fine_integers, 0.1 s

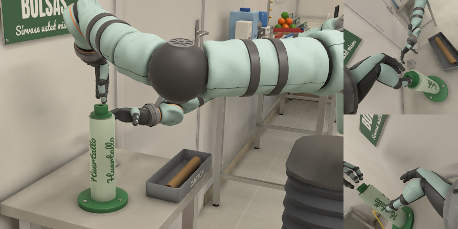R 616 64 157, -18 98 1, 98 18 -1, 76, tips 12 -5 105, 18 83 105, 4 84 105. L 586 194 257, 0 0 -100, -41 91 0, 26, tips 21 -21 104, 18 -57 105, 3 -60 104. Base. Camera 74 1046 519, 36 -89 -29, -92 -38 2
61557,6388,15700,-10720,-12804,-10706,7609,1250,-523,10470,1786,8335,10536,375,8359,10543,58635,19448,25719,6614,-30694,59,2576,2061,-2060,10401,1822,-5742,10479,311,-6049,10446,0,0,0

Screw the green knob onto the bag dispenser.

61542,6360,15709,-10720,-12807,-10708,7629,1264,-595,10455,1779,8333,10537,381,8379,10542,56181,21690,28639,6647,-30670,18,5455,1401,-458,10454,1777,-7350,10533,311,-7486,10497,-11,-2,0
